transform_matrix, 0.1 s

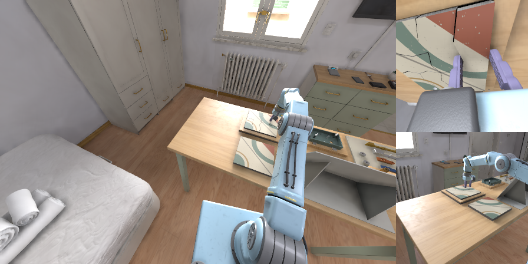R 760 -156 41, 2 9 -100, -19 -98 -10, 42. Base. Camera 17 201 659, 65 14 -75, 21 -98 0
matrix: 0.981 -0.192 0.018 0.760 -0.193 -0.977 0.094 -0.156 -0.001 -0.096 -0.995 0.041; gripper: 0.042
base: 0.000 0.000 0.000

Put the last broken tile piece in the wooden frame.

gripper: 0.033
